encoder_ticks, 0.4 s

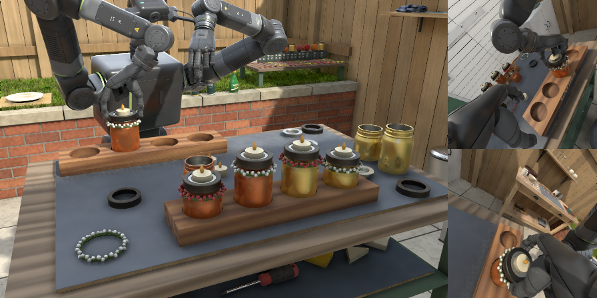R joints 168 16 -138 108 145 -104 172, 364 -189 1005, -1 -1 -100, -54 -84 1, 73, tips 13 3 124, 25 91 125, 7 92 125, -10 43 56, -22 41 51. L joints 135 40 -71 121 106 -83 48, 361 53 1078, 1 -1 -100, -75 66 -1, 75, tips 15 -2 124, 24 -91 125, 6 -92 125, -10 -41 66, -21 -39 60. Torso joints 152. Base. Camera 1336 -568 1290, -75 55 -36, 59 81 0
3963,2228,475,3274,3697,866,4007,73,13,3,124,25,91,125,7,92,125,-10,43,56,-22,41,51,3590,2503,1236,3423,3251,1108,2597,75,15,-2,124,24,-91,125,6,-92,125,-10,-41,66,-21,-39,60,152,0,0,2048

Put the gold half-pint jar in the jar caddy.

3960,2262,541,3281,3640,821,3955,84,15,-3,124,24,97,125,6,97,125,-10,40,63,-21,39,57,3588,2503,1236,3424,3250,1109,2597,74,15,-2,124,24,-92,125,6,-92,125,-10,-41,66,-21,-39,60,152,0,0,2048
